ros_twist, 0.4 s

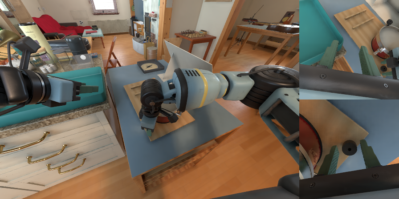R 458 -48 41, 0 0 -100, -92 38 0, 44. L 517 158 249, 73 -36 -58, -44 -90 0, 43. Base. Head -8 44. Camera 221 -11 453, 72 -9 -69, -13 -99 0

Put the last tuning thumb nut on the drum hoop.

right_twist: {linear: {x: 0.000, y: 0.000, z: -0.001}, angular: {x: 0.00, y: 0.00, z: 0.00}}
right_gripper: {position: 0.004}
left_twist: {linear: {x: 0.000, y: 0.000, z: 0.000}, angular: {x: 0.00, y: 0.00, z: 0.00}}
left_gripper: {position: 0.043}
cmd_vel: {linear: {x: 0.000, y: 0.000}, angular: {z: 0.000}}
head: {pan: 0.00, tilt: 0.00}
